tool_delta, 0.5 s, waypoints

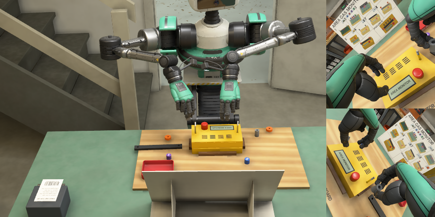R 38 995 1562, 2 100 -1, 45 -2 -89, 9, tips 16 34 124, 24 59 125, 6 56 126, -10 41 57, -21 40 52. L 187 997 1546, 0 100 0, 15 0 99, 32, tips 15 -24 124, 24 -70 125, 6 -70 125, -10 -40 66, -21 -39 60. Base. Camera 1151, -3 53 85, 100 6 0

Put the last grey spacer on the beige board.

R475446583500500500491t500510497i499496499m500494497r499501499l500501499 L536483549501501488501t500501500m500500500r500500499l500500500 B500500500
